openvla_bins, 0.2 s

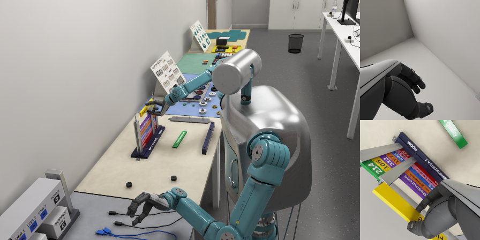R -175 -65 1767, -96 -6 26, 7 89 45, 12, tips 15 27 124, 15 63 125, 7 45 63. L -157 327 1081, -58 55 -59, 17 80 57, 32, tips 14 -23 125, 21 -70 125, 4 -70 125. Base. Camera 1005, -6 -88 -47

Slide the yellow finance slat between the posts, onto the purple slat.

118 130 132 129 128 127 0 128 128 128 128 128 128 128 128 128 128 128 128 128 128 128 85 128 128 128 128 128 128 128 128 128 128 128 128
